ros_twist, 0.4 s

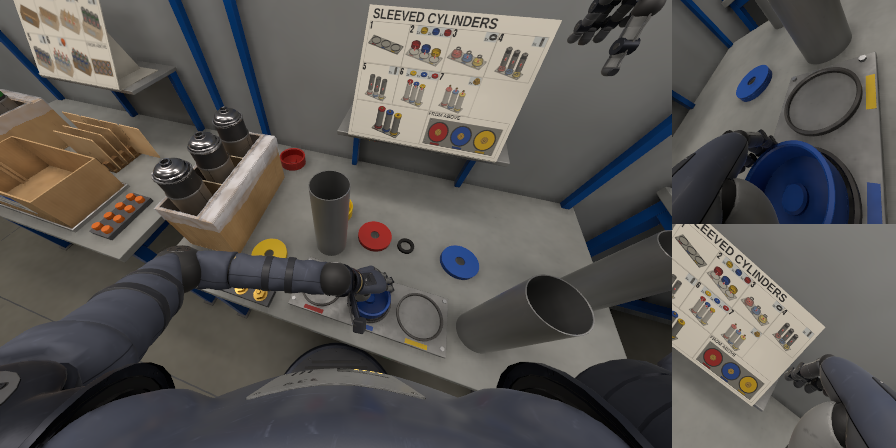R 500 -360 1288, 0 0 -100, 97 -26 0, 96, tips 15 -12 123, 21 106 124, 4 106 125, -13 107 122, -28 104 102. L 325 -99 745, 1 0 -100, -34 94 0, 96, tips 16 15 121, 21 -112 120, 4 -110 125, -13 -106 122, -28 -104 103. Base. Head 0 55. Camera 122 0 1402, 57 0 -82, 0 -100 0

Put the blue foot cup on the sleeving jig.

right_twist: {linear: {x: 0.000, y: 0.000, z: 0.000}, angular: {x: 0.00, y: 0.00, z: 0.00}}
right_gripper: {position: 0.096}
right_thumb: {thumb_x: 0.000, thumb_y: 0.000, thumb_z: 0.000}
right_index: {index_x: 0.000, index_y: 0.000, index_z: 0.000}
right_middle: {middle_x: 0.000, middle_y: 0.000, middle_z: 0.000}
right_ring: {ring_x: 0.000, ring_y: 0.000, ring_z: 0.000}
right_little: {little_x: 0.000, little_y: 0.000, little_z: 0.000}
left_twist: {linear: {x: -0.001, y: 0.000, z: -0.012}, angular: {x: 0.00, y: 0.00, z: 0.00}}
left_gripper: {position: 0.096}
left_thumb: {thumb_x: 0.000, thumb_y: 0.000, thumb_z: 0.000}
left_index: {index_x: 0.000, index_y: 0.000, index_z: 0.000}
left_middle: {middle_x: 0.000, middle_y: 0.000, middle_z: 0.000}
left_ring: {ring_x: 0.000, ring_y: 0.000, ring_z: 0.000}
left_little: {little_x: 0.000, little_y: 0.000, little_z: 0.000}
cmd_vel: {linear: {x: 0.000, y: 0.000}, angular: {z: 0.000}}
head: {pan: 0.00, tilt: 0.00}
